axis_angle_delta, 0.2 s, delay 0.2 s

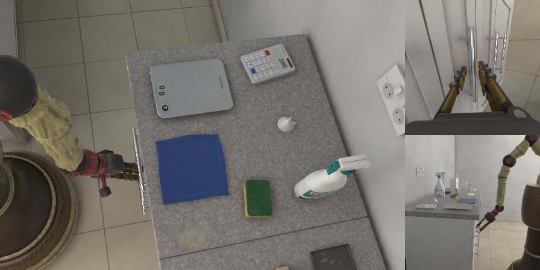R 562 -71 35, 64 0 -77, -77 0 -64, 32. Camera 535 -436 1315, 19 33 -92, 97 -20 12

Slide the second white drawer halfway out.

position: 0.0 0.0 0.0; gripper: 0.0
